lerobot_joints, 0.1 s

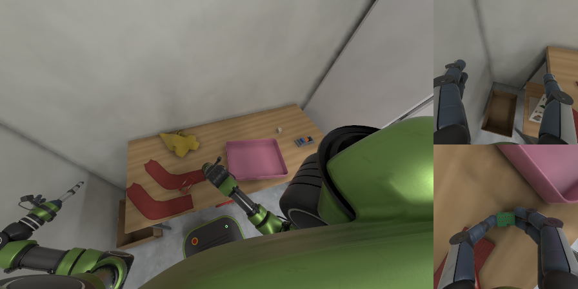R joints -26 -21 124 -12 -62 167, 398 -140 33, 17 -30 -94, -83 -55 2, 28, tips 0 -23 146, 12 22 147, -12 22 147. L joints 58 12 97 69 -104 35, 519 549 171, 85 8 -51, 8 -100 -2, 126, tips 0 75 145, 12 -74 147, -12 -74 147. Torso joints 608. Base. Camera 97 -25 821, 51 -21 -83, -37 -93 0
{"right_j1.pos": -26.2, "right_j2.pos": -20.8, "right_j3.pos": 123.6, "right_j4.pos": -12.0, "right_j5.pos": -61.6, "right_j6.pos": 166.7, "right_grip.pos": 22, "right_thumb_x.pos": 0.0, "right_thumb_y.pos": -23.0, "right_thumb_z.pos": 145.5, "right_index_x.pos": 11.5, "right_index_y.pos": 22.3, "right_index_z.pos": 146.6, "right_middle_x.pos": -11.5, "right_middle_y.pos": 22.2, "right_middle_z.pos": 146.9, "left_j1.pos": 57.6, "left_j2.pos": 11.9, "left_j3.pos": 97.4, "left_j4.pos": 69.0, "left_j5.pos": -103.8, "left_j6.pos": 35.2, "left_grip.pos": 100, "left_thumb_x.pos": 0.0, "left_thumb_y.pos": 75.2, "left_thumb_z.pos": 145.4, "left_index_x.pos": 11.5, "left_index_y.pos": -74.1, "left_index_z.pos": 146.5, "left_middle_x.pos": -11.5, "left_middle_y.pos": -74.1, "left_middle_z.pos": 146.5, "t1.pos": 607.6, "forward.pos": 0.0, "left.pos": 0.0, "turn_left.pos": 0.0}

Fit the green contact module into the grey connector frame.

{"right_j1.pos": -26.2, "right_j2.pos": -20.8, "right_j3.pos": 123.6, "right_j4.pos": -12.0, "right_j5.pos": -61.6, "right_j6.pos": 166.7, "right_grip.pos": 9, "right_thumb_x.pos": 0.0, "right_thumb_y.pos": -22.0, "right_thumb_z.pos": 145.5, "right_index_x.pos": 11.5, "right_index_y.pos": 22.3, "right_index_z.pos": 145.6, "right_middle_x.pos": -11.5, "right_middle_y.pos": 21.2, "right_middle_z.pos": 146.9, "left_j1.pos": 57.6, "left_j2.pos": 11.9, "left_j3.pos": 97.4, "left_j4.pos": 69.0, "left_j5.pos": -103.8, "left_j6.pos": 35.2, "left_grip.pos": 100, "left_thumb_x.pos": 0.0, "left_thumb_y.pos": 75.2, "left_thumb_z.pos": 145.4, "left_index_x.pos": 11.5, "left_index_y.pos": -74.1, "left_index_z.pos": 146.5, "left_middle_x.pos": -11.5, "left_middle_y.pos": -74.1, "left_middle_z.pos": 146.5, "t1.pos": 607.6, "forward.pos": 0.0, "left.pos": 0.0, "turn_left.pos": 0.0}
